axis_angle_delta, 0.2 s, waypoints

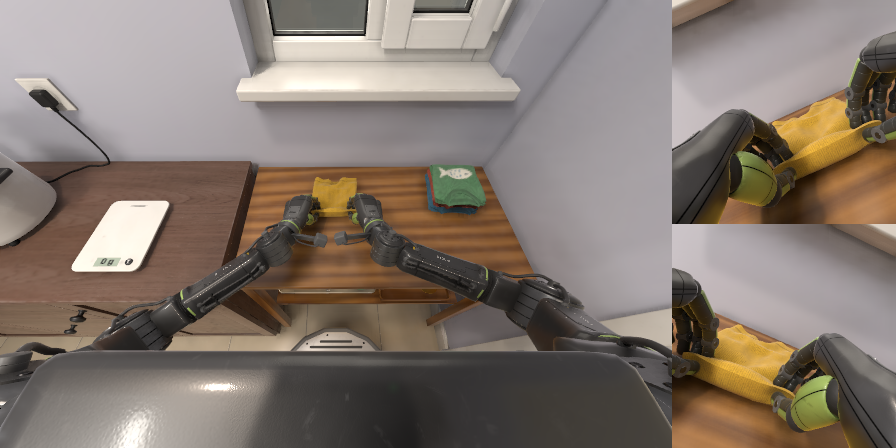R 501 -45 26, 46 29 -84, 88 -3 47, 5, tips 16 40 122, 21 59 125, 4 61 125, -13 57 122, -28 59 109. L 499 61 21, 45 -32 -84, -88 0 -47, 5, tips 16 -41 122, 21 -61 124, 4 -61 125, -12 -59 121, -28 -60 109. Base. Head 0 57. Camera 91 0 595, 54 0 -84, 0 -100 0

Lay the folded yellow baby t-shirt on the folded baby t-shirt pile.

right position: 0.5 0.0 1.5; rotation: -0.08 0.92 0.39 0.4; gripper: 0.0; thumb: 0.0 0.7 -0.2; index: 0.0 -0.6 -0.2; middle: 0.0 -0.3 -0.1; ring: 0.0 -0.1 0.0; little: 0.0 -0.1 0.0
left position: 0.5 0.0 1.5; rotation: 0.36 0.92 -0.15 0.4; gripper: 0.0; thumb: 0.0 -0.5 -0.2; index: 0.0 0.4 -0.1; middle: 0.0 0.3 -0.1; ring: 0.0 0.1 0.0; little: 0.0 0.0 0.0
base: 0.0 0.0 0.0
head: 0.4 -0.1
